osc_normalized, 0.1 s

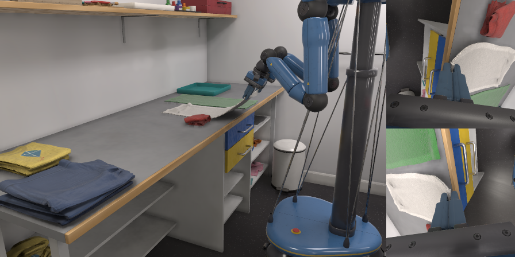R 380 -107 935, 47 0 -88, -88 0 -47, 4. L 379 108 936, 47 0 -89, 89 0 47, 4. Base. Camera -151 1686 1273, 45 -85 -29, -89 -46 -2

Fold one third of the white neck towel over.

[0.000, 0.000, 0.000, 0.000, 0.000, 0.000, 0.97, 0.000, 0.000, 0.000, 0.000, 0.000, 0.000, 0.96, 0.030, 0.000, 0.000]
